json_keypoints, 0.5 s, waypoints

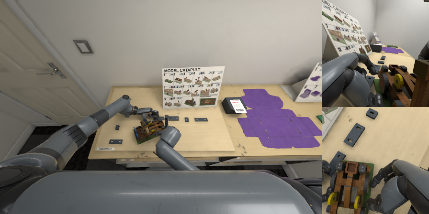R 350 15 63, 25 70 -67, 9 -71 -70, 13, tips 17 26 124, 25 67 125, 6 44 75, -13 40 67. L 465 46 36, -50 -59 -63, -51 79 -33, 27, tips 17 -17 108, 27 -76 109, 6 -44 75, -13 -40 67. Base. Head 0 56. Camera 121 0 714, 56 0 -83, 0 -100 0
{"right": {"points": [319.9, -68.5, 144.0, 348.5, 26.8, 74.9, 351.4, 3.2, 51.6], "thumb": [16.9, 25.7, 123.9], "index": [25.4, 67.4, 125.0], "middle": [5.6, 43.6, 74.7], "ring": [-13.1, 40.4, 66.8]}, "left": {"points": [525.0, 117.2, 111.5, 452.9, 64.9, 27.7, 476.8, 27.8, 43.4], "thumb": [17.4, -16.7, 108.0], "index": [26.7, -76.1, 108.6], "middle": [5.6, -43.9, 75.3], "ring": [-13.1, -40.2, 67.0]}, "base": [0.0, 0.0, 0.000], "head": [-0.001, 0.976]}

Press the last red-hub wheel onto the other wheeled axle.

{"right": {"points": [320.1, -68.4, 144.2, 348.7, 27.1, 75.2, 351.6, 3.2, 51.7], "thumb": [16.9, 25.8, 123.9], "index": [25.4, 67.3, 125.1], "middle": [5.6, 43.6, 74.8], "ring": [-13.1, 40.4, 66.9]}, "left": {"points": [515.3, 112.8, 112.0, 444.2, 59.6, 28.0, 468.1, 22.8, 44.1], "thumb": [17.5, -16.4, 108.0], "index": [26.8, -76.4, 108.5], "middle": [5.6, -44.1, 75.1], "ring": [-13.5, -40.7, 66.3]}}
